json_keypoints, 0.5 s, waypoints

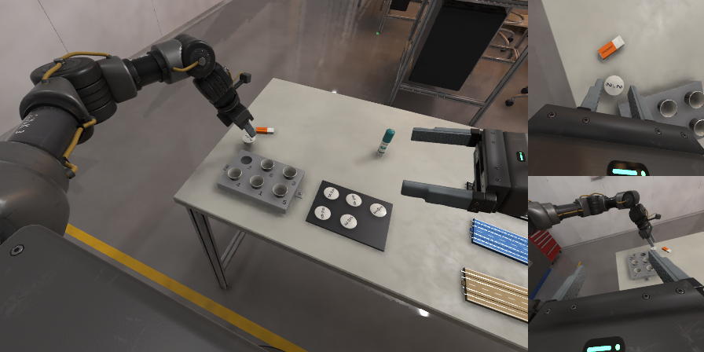R 452 -55 332, 1 97 -24, 100 -1 -2, 110. L 671 349 77, 38 -19 -91, -46 -89 0, 45. Camera 120 33 610, 58 27 -77, 43 -90 0
{"right": {"points": [450.5, -171.2, 360.5, 386.8, -53.8, 332.5, 516.8, -55.7, 330.6]}, "left": {"points": [625.3, 372.2, 185.7, 656.0, 320.6, 76.8, 685.4, 378.1, 77.1]}}

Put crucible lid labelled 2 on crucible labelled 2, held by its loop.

{"right": {"points": [449.7, -171.4, 360.9, 385.9, -54.0, 332.9, 515.9, -55.9, 331.0]}, "left": {"points": [589.3, 391.6, 240.7, 604.5, 311.4, 131.4, 664.2, 426.8, 132.2]}}
